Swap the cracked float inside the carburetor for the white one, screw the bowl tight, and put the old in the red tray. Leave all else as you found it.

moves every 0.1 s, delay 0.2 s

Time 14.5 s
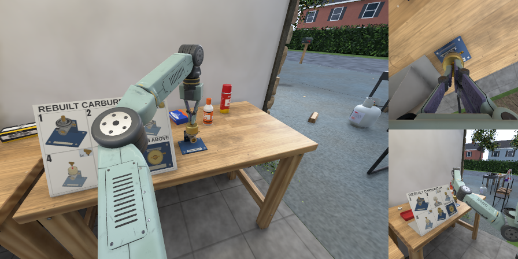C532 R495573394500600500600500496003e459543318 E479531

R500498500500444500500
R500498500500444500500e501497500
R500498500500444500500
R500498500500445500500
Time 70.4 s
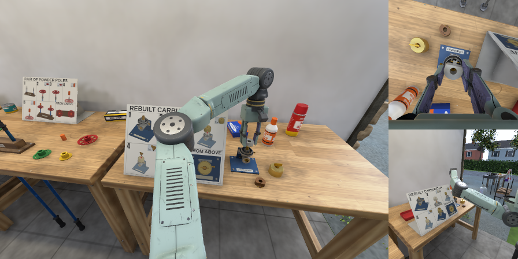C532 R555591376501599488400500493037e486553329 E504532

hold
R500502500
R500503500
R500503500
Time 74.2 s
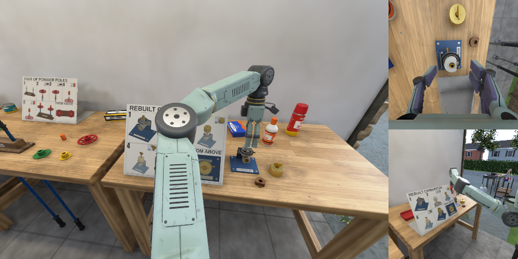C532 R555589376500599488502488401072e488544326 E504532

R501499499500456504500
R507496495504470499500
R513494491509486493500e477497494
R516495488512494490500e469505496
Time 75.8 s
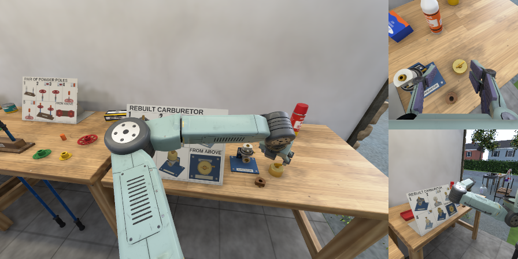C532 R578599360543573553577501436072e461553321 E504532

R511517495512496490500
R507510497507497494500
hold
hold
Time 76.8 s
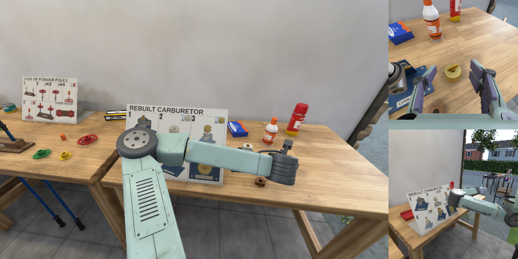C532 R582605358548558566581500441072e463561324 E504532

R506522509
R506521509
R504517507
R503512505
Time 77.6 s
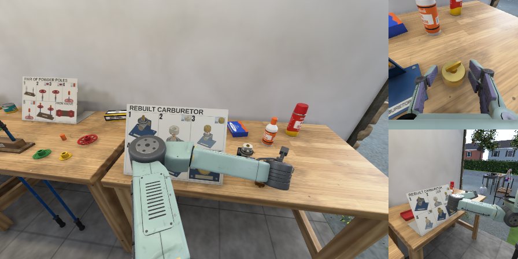C532 R585617364548558566581500441068e467570328 E504532

R500500500
R500500500500500500460
R500500500500500500460
R500500500500500500460
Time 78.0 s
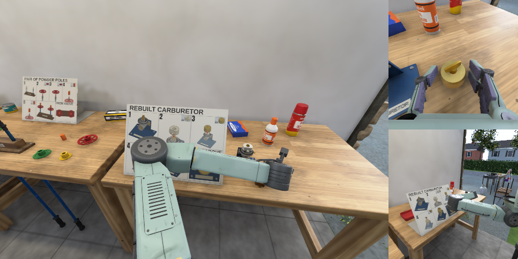C532 R586618364548558566581500441068e467571328 E504532

R500500500500500500460
R500500500500500500460
R500500500500500500490
R500500500500500500490
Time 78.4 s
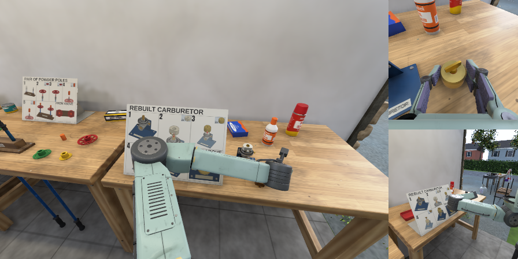C532 R586618364548558566581500441054e467571328 E504532

R500500500500500500490
hold
hold
hold
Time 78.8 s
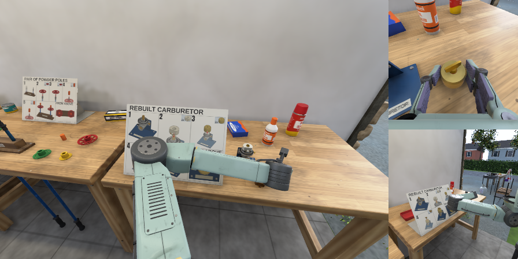C532 R586618364548558566581500441053e467571328 E504532

hold
R496491502500499500500
R492481504500497500500e494485496
R486470505500496500500e490476492
R482462506500495500500
R478459508500495500500
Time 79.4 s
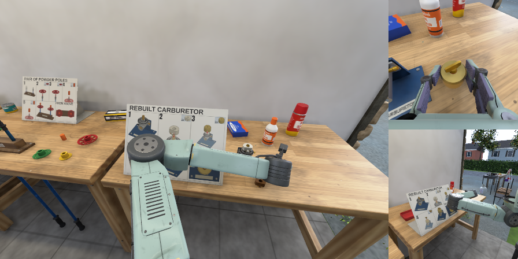C532 R582611365546558568583500444053e465565326 E504532

R475459509500494500500
R472460510500494500500
R470464511500494500500e481480483
R466472513501493500500e479484482
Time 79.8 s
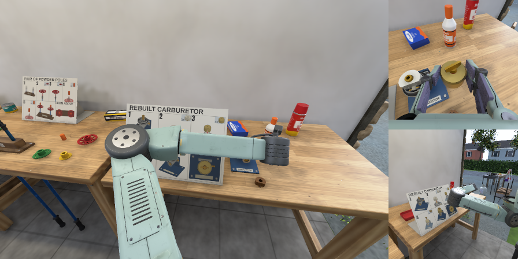C532 R572593369540558571587500451053e457556320 E504532

R465481513501493500500
R470495511500495500500
R478505509500496500500
R489510505
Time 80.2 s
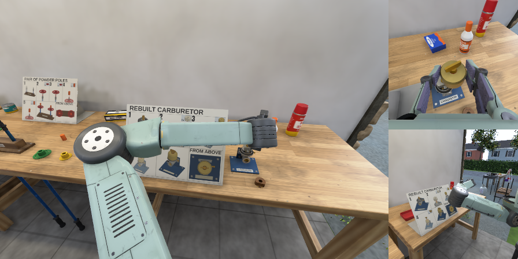C532 R558585374533558575591500459053e448552313 E504532

R496508501
R500505499
hold
hold
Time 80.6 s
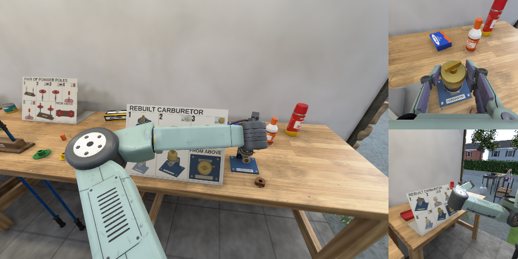C532 R554588375532557576592500461053e446554312 E504532

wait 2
R500505500
R500511500
R500514500
R500513500
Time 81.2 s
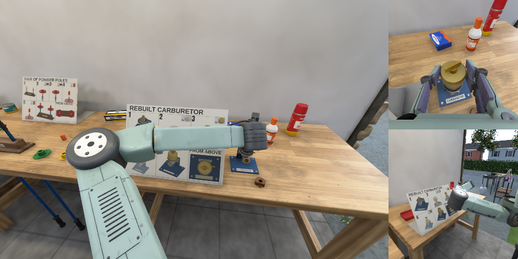C532 R555590375532557576592500461053e446555313 E504532

R500510500
R500508500
R500507500
R500506500
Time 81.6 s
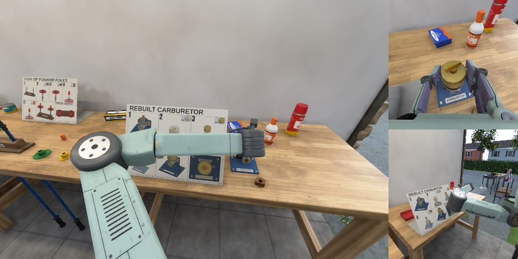C532 R555595375532557576592500461053e446558313 E504532

R500504500
hold
hold
hold
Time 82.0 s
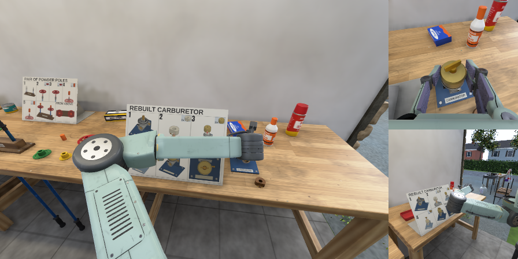C532 R555597375532557576592500461053e446559314 E504532

hold
R500500500500500500513
hold
hold
hold
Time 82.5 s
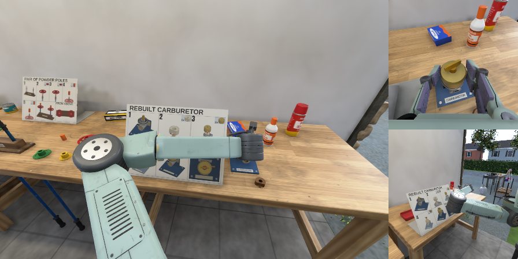C532 R555597375532557575592500461061e446559314 E504532

hold
hold
R499499500496498501500e504491500
R499497501489495502500
R500494501484494503500
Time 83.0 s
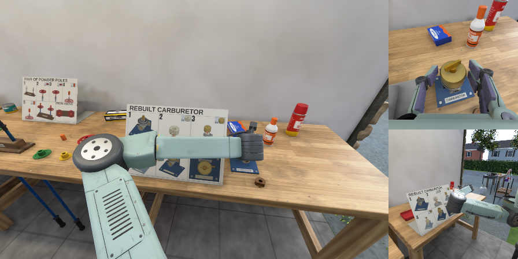C532 R555597375532558575592500461066e447558314 E504532

R501494501482493504500
R501494501481493504500
R501494500482493503500
R500494500482493503500
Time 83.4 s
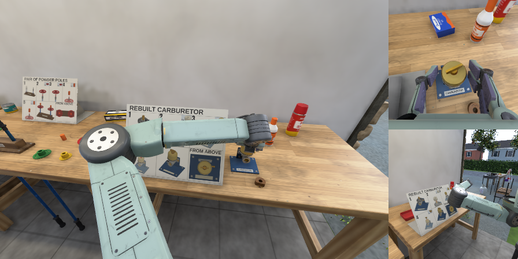C532 R555595376522575562596497471066e455551317 E504532

R500494501482493504500
R501494501482493504500
R501495500482493504500
R500494500482492504500
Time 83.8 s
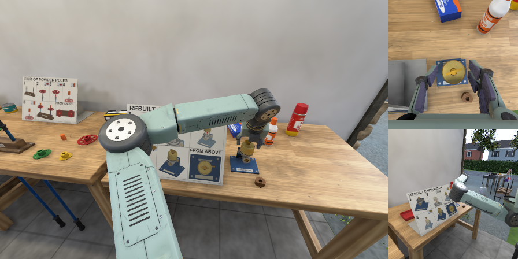C532 R555592376512591541598495482066e464548321 E504532

R500494500482492504500
R501494500483493504500
R501494501483493504500
R500495501486484502474
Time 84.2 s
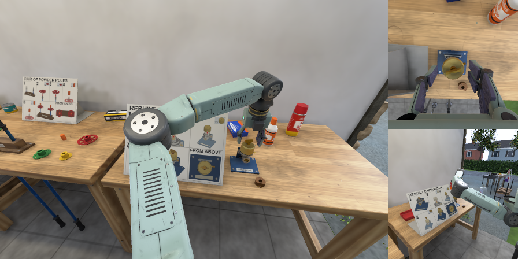C532 R555590376504599516600497494066e476548325 E504532

R500498500493469500500
R500500500499459500500
R500500500501455501500
R500500500500455500500
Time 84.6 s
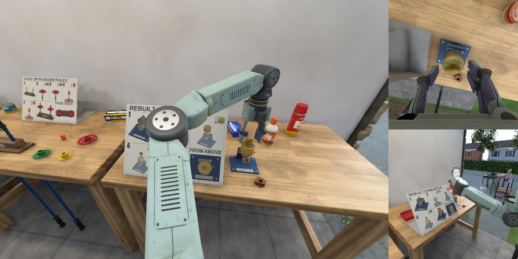C532 R555588376500600499596500528056e483546326 E504532

R500500500500455500500
R499500500500454500500
R500500500500455500500
R500500500500454500500
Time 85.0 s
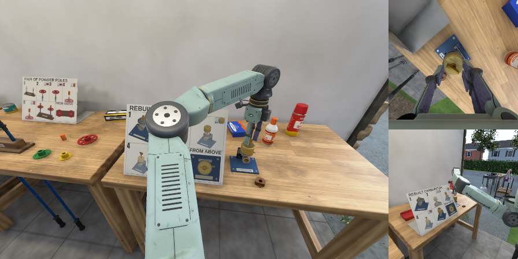C532 R555588376500600500558500582040e483542324 E504532

R500500500500455500500
R500500500500465500500
R500499500500484500500
R500500500500496500500
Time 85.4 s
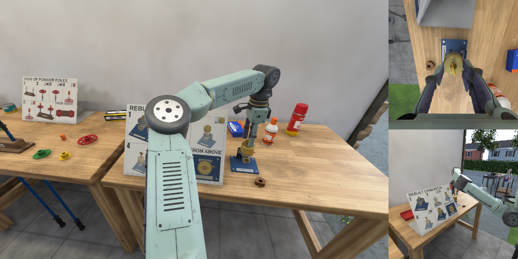C532 R555588376500600500494500600040e483539322 E504532

hold
R500500500500500500460
hold
hold
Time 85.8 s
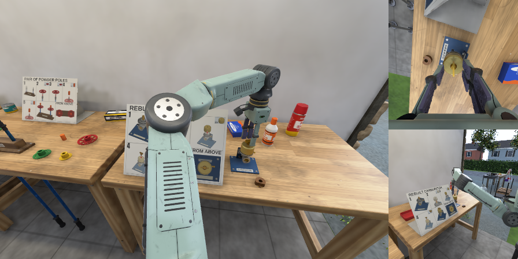C532 R555588376500600500486500599040e484538322 E504532

hold
hold
hold
hold
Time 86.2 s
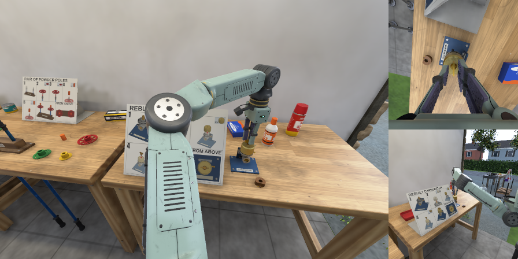C532 R555588376500600500486500599011e484538322 E504532

hold
hold
hold
hold
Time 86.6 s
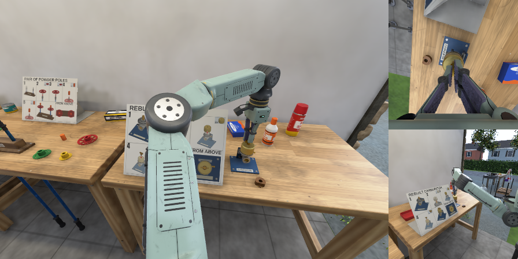C532 R555588376500600500486500599003e484538322 E504532

hold
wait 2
R500500500500523500500
R500500500500545500500
R500500500500553500500e498514506
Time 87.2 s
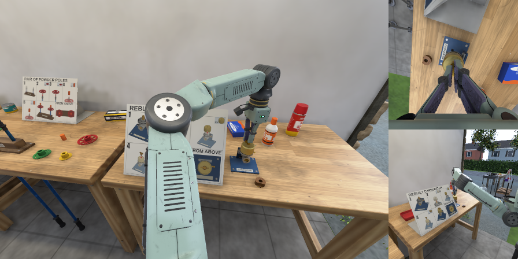C532 R555588376500600500490500599003e483539322 E504532

R500500500500555500500
R500500500500555500500
R500500500500554500500
R500500500500553500500
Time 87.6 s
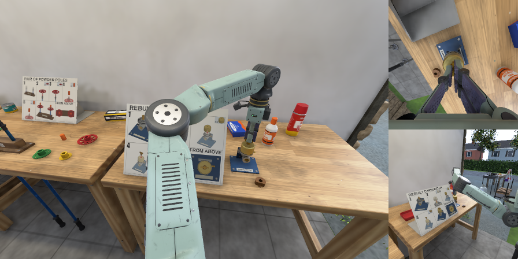C532 R555588376500600500564500577003e483544325 E504532

R500500500500554500500
R500500500500555500500
R500500501500555500500
R500500501500555500500
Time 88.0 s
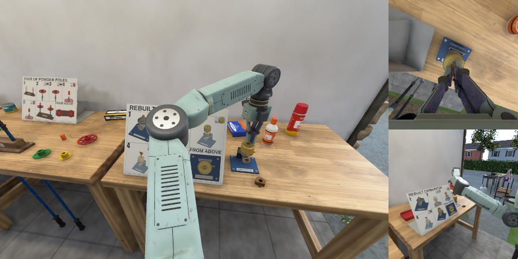C532 R555588376500600500600500508003e483548326 E504532

R500500501500555500500
R501500500500554500500
R501500500500553500500
R501500500500554500500
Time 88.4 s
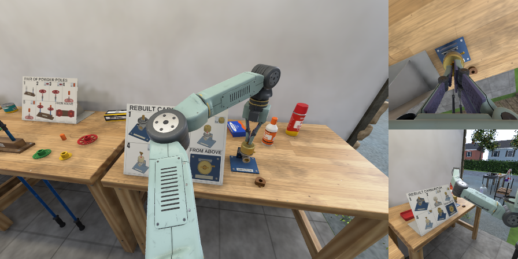C532 R555588376500600500574500433003e483551328 E504532

R501500500499555500500
R501500500499555500500e501499500
R501500500500554500500
R501500500500555500500
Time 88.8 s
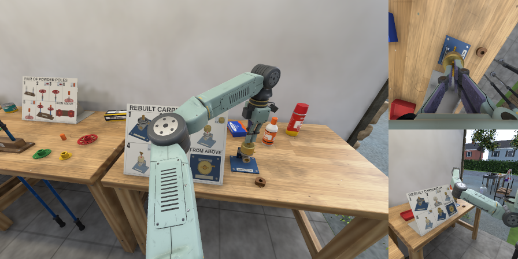C532 R555588376500600500503500400003e483553328 E504532

R501500500500554500500
R501501499500554500500e500497499
R501501499500554500500e498493497
R501501499500554500500
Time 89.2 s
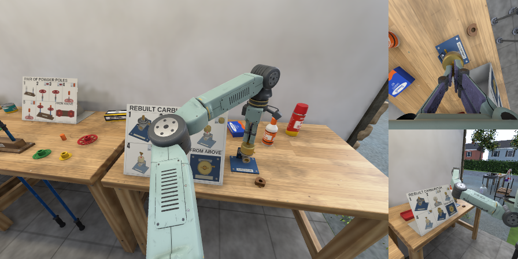C532 R555588376500600500430500429003e483554328 E504532

R501501499500554500500
R501501499500554500500
R501501499500555500500e500496499
R501501499500555500500
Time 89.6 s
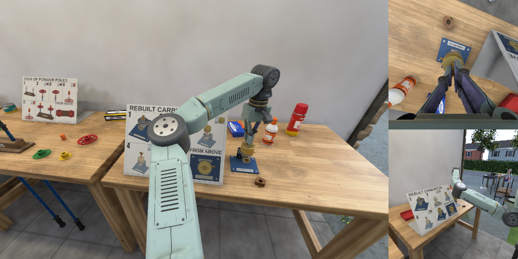C532 R555588376500600500400500501003e483554329 E504532

R500501499500551500500
R500501499500531500500
R500501499500512500500
hold
